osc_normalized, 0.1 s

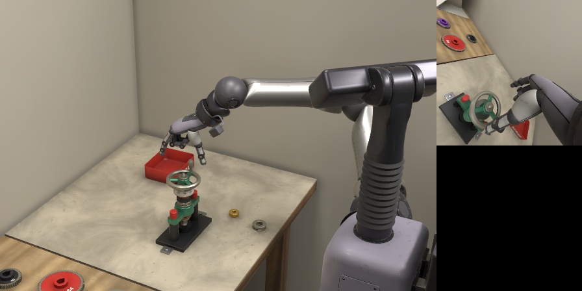R 538 -188 1062, 6 1 -100, 98 17 6, 60, tips 12 -10 103, 13 89 104, 5 37 63, -9 33 56. Base. Camera -145 1009 1848, 39 -79 -48, -89 -45 1

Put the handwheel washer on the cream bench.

[0.003, 0.007, -0.016, 0.000, 0.000, 0.000, -0.16, 0.000, 0.031, -0.013, 0.000, -0.050, -0.031, 0.000, 0.000, 0.000, 0.000, 0.000, 0.000, 0.000, 0.000, 0.000]
